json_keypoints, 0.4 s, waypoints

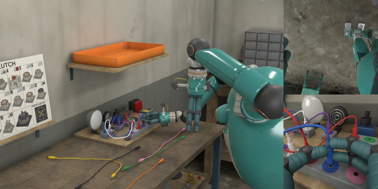R 598 -310 72, 98 17 -10, 17 -98 2, 3, tips 0 -12 130, 12 6 130, -12 9 131. L 233 371 325, 0 0 -100, 0 -100 0, 126, tips 0 75 145, 12 -74 147, -12 -74 147. Base. Camera 77 1616 752, 25 -93 -26, -97 -26 0
{"right": {"points": [480.3, -330.3, 84.2, 595.9, -298.5, 72.0, 599.9, -320.9, 72.4], "thumb": [0.0, -12.1, 129.7], "index": [11.5, 6.3, 130.5], "middle": [-11.5, 9.3, 131.2]}, "left": {"points": [232.5, 370.6, 445.1, 232.6, 297.5, 325.1, 232.7, 443.6, 325.1], "thumb": [0.0, 75.1, 145.4], "index": [11.5, -74.0, 146.6], "middle": [-11.5, -74.0, 146.6]}, "base": [0.0, 0.0, 0.000]}

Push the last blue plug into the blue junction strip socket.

{"right": {"points": [478.1, -330.9, 75.9, 593.9, -300.4, 63.2, 597.4, -320.1, 63.6], "thumb": [0.0, 4.0, 118.7], "index": [11.5, -7.7, 122.0], "middle": [-11.5, -5.7, 121.7]}, "left": {"points": [233.1, 369.9, 445.0, 233.1, 296.8, 325.0, 233.0, 442.9, 325.0]}, "base": [-0.3, -0.2, 0.000]}
